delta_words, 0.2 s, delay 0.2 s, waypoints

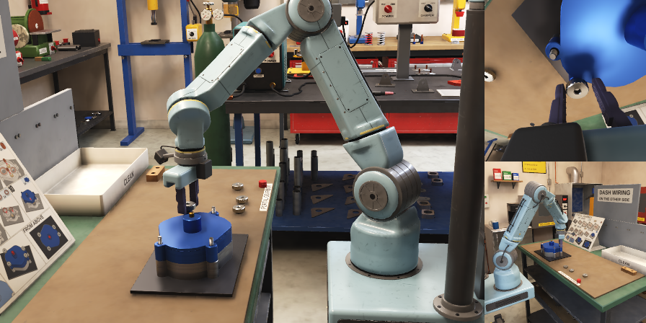R -121 457 1192, -1 100 0, -46 0 -89, 37. Base. Camera 563, -1 30 95, 100 3 0

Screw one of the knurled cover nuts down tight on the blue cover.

R left 4 near 2 ccw 9 close 37 B500499500
